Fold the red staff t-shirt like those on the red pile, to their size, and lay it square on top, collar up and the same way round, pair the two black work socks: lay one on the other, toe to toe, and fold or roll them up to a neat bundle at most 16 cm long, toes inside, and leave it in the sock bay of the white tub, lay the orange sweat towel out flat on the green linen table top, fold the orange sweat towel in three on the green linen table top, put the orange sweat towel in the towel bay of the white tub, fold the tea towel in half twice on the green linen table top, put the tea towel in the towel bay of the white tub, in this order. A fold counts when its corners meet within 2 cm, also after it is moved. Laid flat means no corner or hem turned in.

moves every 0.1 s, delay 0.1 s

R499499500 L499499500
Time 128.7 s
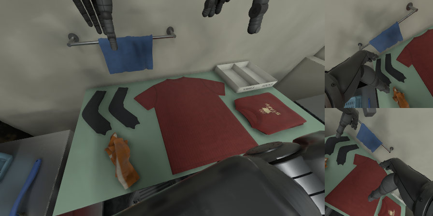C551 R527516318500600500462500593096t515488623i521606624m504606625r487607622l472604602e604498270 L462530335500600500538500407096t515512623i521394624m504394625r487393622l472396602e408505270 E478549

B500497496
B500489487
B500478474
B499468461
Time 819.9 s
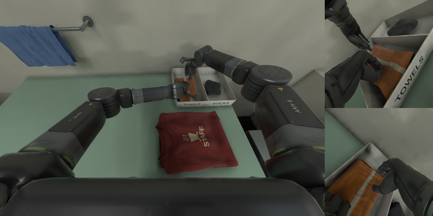C557 R541633403503599489483512598041t515518625i520573625m505574625r487574622l472576609e575565314 L532641370511597521455524414000t515458623i520446625m504446625r487450622l473449610e442586312 E500554

R497500499t500504500i501497500m499496500r500498500l500498500
R498500499500499500500t500505499i500497500m500498500l500499500
R498501499t500510498i500494499m500496500
R498507498t499498500i500501500m500500501
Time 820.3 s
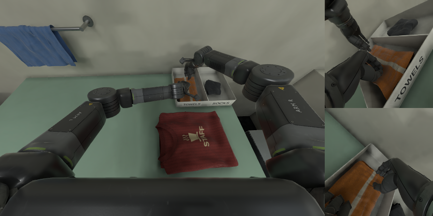C557 R540633403503599490482510598029t516525624i521569625m504570625r487571622l472573609e576564314 L532641370511597521455524414000t515458623i520446625m504446625r487450622l473449610e442586312 E500554

R499513498m500501500 Li501499500
R499515499m500501500 L499499498m500498500r500499500l500498500
R499513500 L499497498t500506502i500497501m500496501r500494500l499493500
R498510499 L499492499i500496501r501493500l500494500
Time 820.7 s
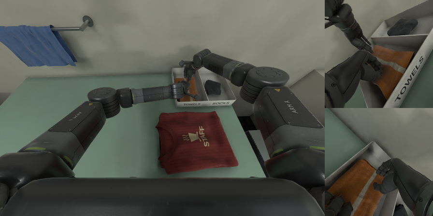C557 R540636403503599490482510598030t515525624i521569625m504570625r487571622l472573609e575567314 L532641370511597521455524414000t515458623i521446625m504446625r487450622l473448610e442586312 E500554

R499506499 L499488499t500507501i500495500m500496500r501493499l500495499
R499502500 L499485499t500508501i500495500m500496500r500494500l500494500
R499501501m500501500 L499484499t500505501i500498500m500498500r500497500l500496500
R499501503 L499486500t500504500i500497500m500497500r500496500l500494500
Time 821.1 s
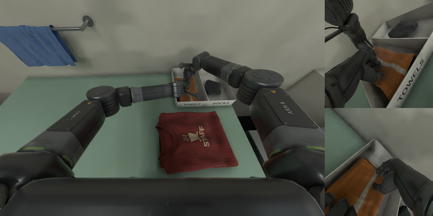C557 R540640403503599490482510598031t514524624i521569625m504569625r487571622l472573609e573569314 L532638370511597521455524414007t515464624i521442625m504442625r488442621l473442609e442584312 E500554

R499501504 L499490500500499500500t500502500m500497500e500492502
R499501505m500502501 L499493499499498500500t500503500i500496500m500496500r500496500l500496500
R499501506i500502501r500500499 L500494499499497500500t500502500
R499501506 L501494498499496500500t500503500i500496500m500496500r500496500l500497500
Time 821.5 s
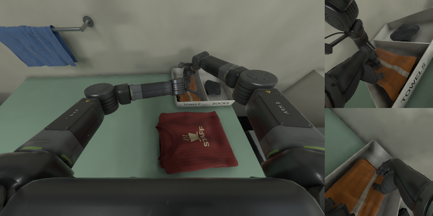C557 R540640405503599490482510598031t514523624i521569625m504569625r487570622l472573609e570570315 L532634370511597521456524413017t515469624i521437625m504437625r488437621l473435609e442582313 E500554

R499501505i500503501 L502494498499496501500i500498500m500498500r500498500
R500501503m499503501 L502494498499496501500t500504500i500497500m500496500r500496500l500496500
R500500502r500500501 L503495498499497501500t500502500m500498500r500498500
R500498500 L503496498499497500500t500504500i500496500m500496500r500496500l500496500
